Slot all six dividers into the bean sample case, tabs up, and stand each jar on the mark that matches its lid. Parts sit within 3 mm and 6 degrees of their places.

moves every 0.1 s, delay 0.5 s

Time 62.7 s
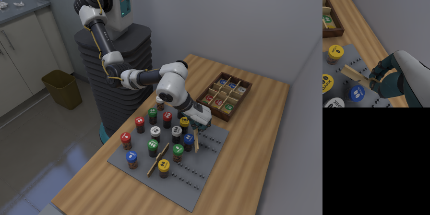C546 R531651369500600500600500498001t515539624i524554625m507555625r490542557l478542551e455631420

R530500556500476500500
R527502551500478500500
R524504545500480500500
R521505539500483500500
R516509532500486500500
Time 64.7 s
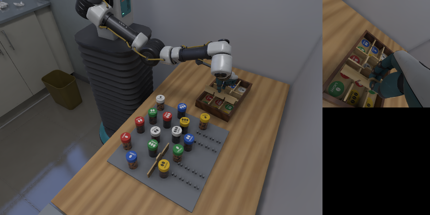C546 R566661429504600502561496579001t515539624i524554625m507555625r490543556l478542551e487622449

R499515501
R499513501
R499511501
hold
R499501501
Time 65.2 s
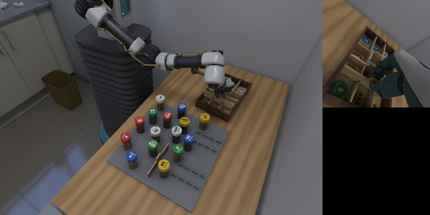C546 R565669429509599505563491577001t515539624i524554625m507555625r490543556l478542551e482629449

hold
hold
hold
hold
R499499501
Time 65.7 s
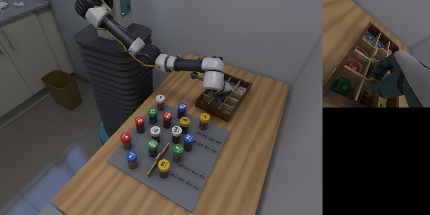C546 R565675429509599505563491577001t515539624i524554625m507555625r490543556l478542551e482629449

Ri499494498m499494497
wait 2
Rt501505499i499497499m500497499
R499498501t500501500i499500500m501500500
Rt500498500i500502500m500502500
R499496501t500496500i500504500m500504500
R498487500t500489499i501513500m500511499r500499502l500499501
R496477498499501500500t500478499i500522499m500522499r501497503l500500503
R488470491499507500500t500481500m499519500r500498506l500499504
R478469482500515501500r500499504l501498506
R466474472500521502500i500504500r500500503
R458480464500525502500r500500502l500499502
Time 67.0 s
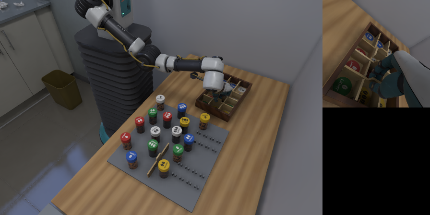C546 R565675429509599505563491577005t515537624i524556626m507557625r490543556l478542551e482629449

R451488458500528502500r500500502l500500502
R449493456500529502500r500500502
R447496455500529502500r500500502
R448497455500529502500r500500502
R448498455500529502500
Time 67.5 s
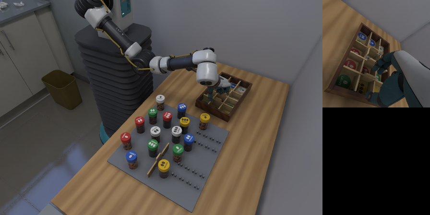C546 R558663422509600503575492566048t514516624i524578625m506578625r490540562l478540557e475636446

R449498455501529502500
R448498455501529502500
R449498455501529502500
R452499458501527502500
R456499462501525502500
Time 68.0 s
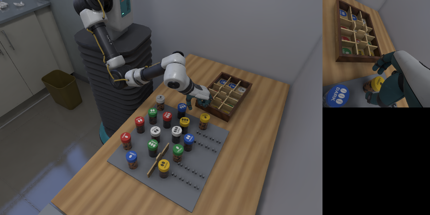C546 R533660400506600499597495524049t515515624i524579625m506578625r490540565l478540559e449646434

R461499466501522501500
R466498470500519501500
R471498475500516501500
R475499479500514501500
R480500483501512500500
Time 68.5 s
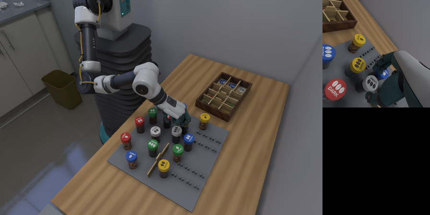C546 R508660378502600499597498476049t515515624i524579625m506579625r490540566l478540559e419641420

R485500487501509500500
R492499493500505500500
hold
R500498501
hold
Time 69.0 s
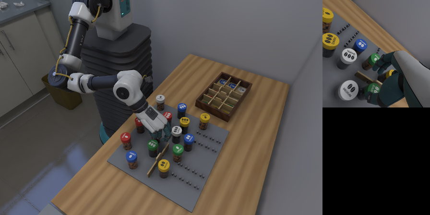C546 R492660364500600499585500448049t515515624i524579625m506579625r490540566l478540559e400627411

hold
R500506501
R500514501
R500518501
R500516501
R500513501
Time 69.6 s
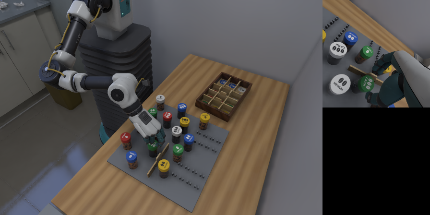C546 R488660360500600500580500441049t515515624i524579625m506579625r490540566l478540559e396622410

R500510501
R500505501
hold
hold
hold
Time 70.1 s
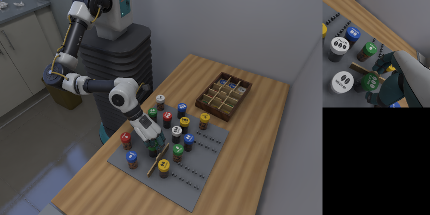C546 R488666360500600500581500441049t515515624i524579625m506579625r490540566l478540559e397627412

hold
R501498502
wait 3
R501499501t500505500i500495500m500495500
hold
R500499501m500495500
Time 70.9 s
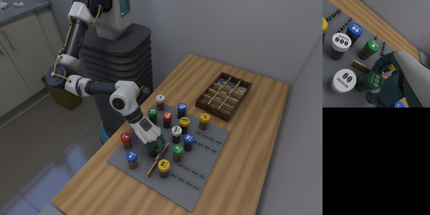C546 R488670360500600500581500441049t515515624i524579625m506579625r490540566l478540559e398630414

Rt500504500i500496500m500495500
Rt500504500i500496500m500495500
Rt500499500i500496500m501500500
Ri500499500m500501500
Rt501505499m500497499
Rt501511499i499498500m500495499r500501498l501500498
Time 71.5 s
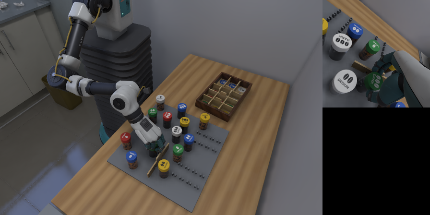C546 R488670360500600500581500441040t515519624i524574625m506574625r490540566l478540559e398630414

R500498501t501508499m500496499r500500497
R500493501t500507499i499496499m500496499l501500497
R498489501t500507499m500495499r500500497
R491488501r500500497l500500498
R484492501t500508499l500500498
